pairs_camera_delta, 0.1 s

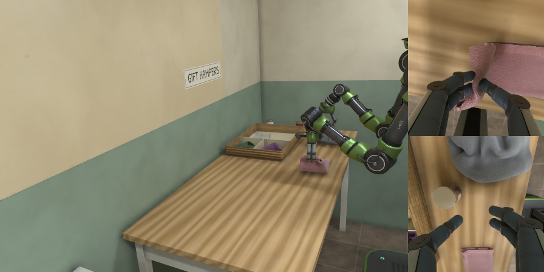R 736 -56 1963, 3 95 31, 91 10 -40, 42, tips 0 -30 145, 12 29 147, -12 29 147. L 545 112 1630, 4 97 22, 43 -22 88, 4, tips 0 12 145, 12 -9 147, -12 -9 147. Base. Camera 1500, -8 -95 -29

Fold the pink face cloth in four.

R: position x=+0 y=+0 z=+0 grip=-1 thumb thumb_x=+0 thumb_y=+0 thumb_z=+0 index index_x=+0 index_y=-1 index_z=-1 middle middle_x=+0 middle_y=+0 middle_z=+0 | L: position x=+9 y=-21 z=+16 rotation rx=-7.4 ry=-0.4 rz=+3.4 grip=-4 thumb thumb_x=+0 thumb_y=-16 thumb_z=-7 index index_x=+0 index_y=+13 index_z=-6 middle middle_x=+0 middle_y=+14 middle_z=-6
